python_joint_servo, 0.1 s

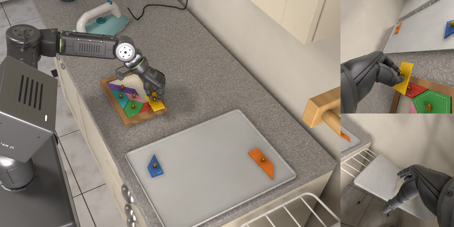R joints -4 113 16 121 92 -58 42, 460 -333 1185, 0 0 -100, 100 0 0, 81, tips 13 -10 103, 18 89 104, 3 90 105, -11 90 102, -24 88 86. L joints 94 88 -106 103 106 -45 -31, 463 401 996, 0 0 -100, -80 60 0, 3, tips 13 -27 105, 13 -48 106, 6 -37 56, -8 -35 50, -18 -34 45. Torso joints 778. Base. Camera 159 -494 1937, 25 63 -73, 93 -37 0
right.servo_j([-0.069, 1.968, 0.276, 2.115, 1.598, -1.013, 0.732])
right.gripper.move(0.081)
right.move_thumb(0.013, -0.010, 0.103)
right.move_index(0.018, 0.089, 0.104)
right.move_middle(0.003, 0.090, 0.105)
right.move_ring(-0.011, 0.090, 0.102)
right.move_little(-0.024, 0.088, 0.086)
left.servo_j([1.648, 1.539, -1.855, 1.799, 1.852, -0.782, -0.549])
left.gripper.move(0.003)
left.move_thumb(0.013, -0.027, 0.105)
left.move_index(0.013, -0.048, 0.106)
left.move_middle(0.006, -0.037, 0.056)
left.move_ring(-0.008, -0.035, 0.050)
left.move_little(-0.018, -0.034, 0.045)
torso.move(0.778)
base.move(0.000, 0.000, 0.000)

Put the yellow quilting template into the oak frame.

right.servo_j([-0.070, 1.970, 0.277, 2.115, 1.598, -1.013, 0.733])
left.servo_j([1.613, 1.566, -1.845, 1.618, 2.024, -0.829, -0.807])
left.gripper.move(0.000)
left.move_thumb(0.013, -0.033, 0.103)
left.move_index(0.014, -0.041, 0.103)
